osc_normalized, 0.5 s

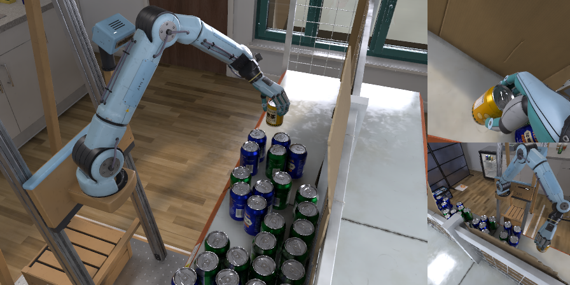R 658 452 109, 19 -3 -98, 97 -14 19, 59, tips 15 10 125, 21 85 125, 4 83 125, -12 78 121, -28 80 109. Camera 870 -748 901, -28 73 -62, 93 36 0

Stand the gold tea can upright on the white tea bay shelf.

[-0.002, 0.003, -0.198, 0.000, 0.000, 0.000, 0.08, 0.000, 0.000, 0.000, 0.000, 0.000, 0.000, 0.000, 0.000, 0.000, 0.000, 0.000, 0.000, 0.000, 0.000, 0.000]
